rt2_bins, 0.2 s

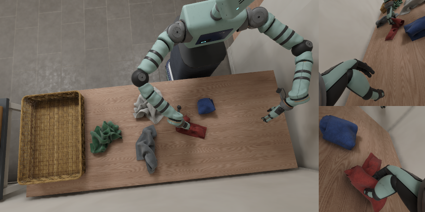R 552 -262 44, -10 -12 -99, 65 74 -16, 9, tips 13 29 104, 17 50 105, 3 50 105. L 608 226 151, 0 0 -100, -64 77 0, 46, tips 13 -10 105, 18 -69 106, 3 -69 106. Base. Camera 620 -420 1186, -19 3 -98, 22 98 -1

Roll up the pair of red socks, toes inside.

0 129 129 128 112 143 129 255 128 128 128 128 128 128 128 128 128 128 128 128 128 128 128 110 128 128 128 128 128 128 128 128 128 128 128 128
